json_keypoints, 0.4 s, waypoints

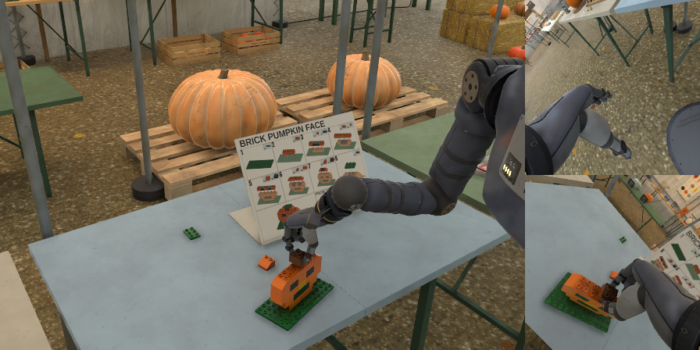R 434 -258 934, 0 1 -100, 70 -71 -1, 14, tips 15 26 124, 15 65 125, 6 45 63, -10 42 56, -22 42 51. L 186 249 865, -6 -2 -100, -100 -6 6, 96, tips 15 12 123, 21 -106 124, 4 -106 125, -13 -107 122, -28 -104 102. Base. Camera 638 711 1676, -10 -87 -48, -99 11 2
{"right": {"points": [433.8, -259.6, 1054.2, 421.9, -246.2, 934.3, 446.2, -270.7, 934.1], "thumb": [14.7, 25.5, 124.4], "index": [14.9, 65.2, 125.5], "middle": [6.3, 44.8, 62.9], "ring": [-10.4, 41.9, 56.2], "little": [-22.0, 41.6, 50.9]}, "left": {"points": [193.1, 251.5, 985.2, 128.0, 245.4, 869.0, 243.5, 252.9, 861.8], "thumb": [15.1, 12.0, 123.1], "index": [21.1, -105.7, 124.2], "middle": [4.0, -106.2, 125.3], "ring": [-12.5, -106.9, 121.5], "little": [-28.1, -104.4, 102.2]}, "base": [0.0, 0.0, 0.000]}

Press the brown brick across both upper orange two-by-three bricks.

{"right": {"points": [434.2, -258.3, 1042.2, 427.0, -251.4, 922.2, 441.2, -265.5, 922.2], "thumb": [19.0, 62.4, 109.5], "index": [21.3, 29.4, 108.6], "ring": [-10.6, 42.1, 56.1], "little": [-21.5, 41.8, 51.4]}, "left": {"points": [192.9, 251.6, 985.3, 127.9, 245.6, 869.1, 243.4, 253.0, 861.9]}}
